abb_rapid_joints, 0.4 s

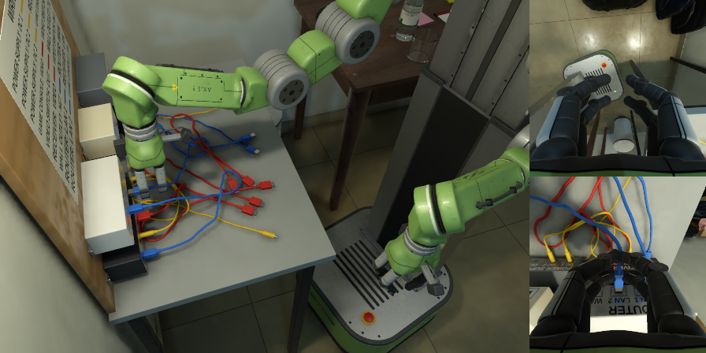R joints 2 22 36 59 124 145 43, 617 -213 146, 9 2 -100, 22 98 4, 0, tips 21 -4 145, 18 5 145, -18 13 145, -18 -10 144. L joints 1 -59 59 106 131 133 -70, 278 198 51, 0 0 -100, 94 -35 0, 20, tips 18 18 147, 18 -18 147, -18 -18 147, -18 18 147. Torso joints 703. Base. Camera 708 364 841, -34 -53 -78, -84 54 0
T_ROB_R: MoveAbsJ [2.3,21.6,36.3,58.6,123.8,144.7,43.4], vmax, fine, tool0;
T_ROB_R: g_MoveTo 0.0;
T_ROB_R: Set_thumb [21.0,-3.5,145.4];
T_ROB_R: Set_index [18.4,5.4,144.9];
T_ROB_R: Set_middle [-18.4,13.0,145.2];
T_ROB_R: Set_ring [-18.4,-10.4,144.2];
T_ROB_L: MoveAbsJ [0.5,-59.2,59.3,105.5,131.0,133.5,-70.5], vmax, fine, tool0;
T_ROB_L: g_MoveTo 19.7;
T_ROB_L: Set_thumb [18.4,18.1,146.7];
T_ROB_L: Set_index [18.4,-17.6,146.7];
T_ROB_L: Set_middle [-18.4,-17.8,146.7];
T_ROB_L: Set_ring [-18.4,17.7,146.6];
Set_torso [702.9];
Set_base [0.0,0.0,0.0];

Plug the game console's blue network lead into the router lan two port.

T_ROB_R: MoveAbsJ [2.5,24.9,33.7,56.7,125.4,142.9,44.8], vmax, fine, tool0;
T_ROB_R: Set_thumb [18.8,36.6,111.3];
T_ROB_R: Set_index [18.4,-44.6,94.1];
T_ROB_R: Set_middle [-18.4,-38.9,98.2];
T_ROB_R: Set_ring [-18.4,39.1,98.6];
T_ROB_L: MoveAbsJ [0.5,-59.0,59.3,105.4,131.0,133.5,-70.5], vmax, fine, tool0;
T_ROB_L: g_MoveTo 19.8;
T_ROB_L: Set_thumb [18.4,17.5,146.7];
T_ROB_L: Set_index [18.4,-18.3,147.2];
T_ROB_L: Set_middle [-18.4,-17.4,147.1];
T_ROB_L: Set_ring [-18.4,18.3,147.0];
